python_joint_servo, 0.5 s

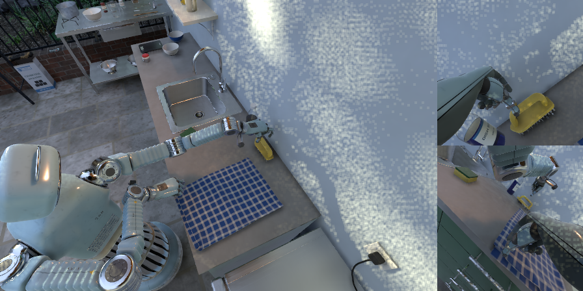R joints 101 4 -88 116 34 -69 92, 265 294 961, 0 -1 -100, 54 84 0, 8, tips 17 66 128, 17 110 128, 7 70 82, -9 63 71, -21 61 62. L joints 36 60 19 61 24 -59 16, 586 702 1049, 13 12 -98, -73 -66 -18, 26, tips 17 -54 128, 16 -124 128, 7 -68 82, -9 -63 72, -20 -61 63. Torso joints 399. Camera 647 8 1885, -25 54 -80, 92 38 -3
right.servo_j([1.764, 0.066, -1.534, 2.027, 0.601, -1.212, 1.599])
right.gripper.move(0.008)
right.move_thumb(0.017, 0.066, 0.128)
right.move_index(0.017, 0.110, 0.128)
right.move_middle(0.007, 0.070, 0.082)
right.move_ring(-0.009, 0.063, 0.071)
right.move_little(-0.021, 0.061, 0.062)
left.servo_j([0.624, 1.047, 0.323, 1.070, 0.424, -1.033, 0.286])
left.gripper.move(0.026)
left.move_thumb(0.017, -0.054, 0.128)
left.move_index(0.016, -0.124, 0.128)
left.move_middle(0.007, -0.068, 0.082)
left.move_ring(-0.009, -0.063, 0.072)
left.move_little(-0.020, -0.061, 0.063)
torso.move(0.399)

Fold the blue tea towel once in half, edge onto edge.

right.servo_j([1.711, -0.065, -1.582, 1.907, 0.531, -1.265, 1.660])
right.gripper.move(0.004)
right.move_thumb(0.016, 0.069, 0.126)
right.move_index(0.016, 0.110, 0.128)
right.move_middle(0.007, 0.068, 0.082)
right.move_ring(-0.010, 0.063, 0.071)
right.move_little(-0.020, 0.060, 0.062)
left.servo_j([0.624, 1.047, 0.324, 1.069, 0.426, -1.032, 0.285])
left.move_thumb(0.016, -0.053, 0.128)
left.move_middle(0.007, -0.069, 0.081)
left.move_ring(-0.009, -0.063, 0.071)
left.move_little(-0.020, -0.061, 0.062)
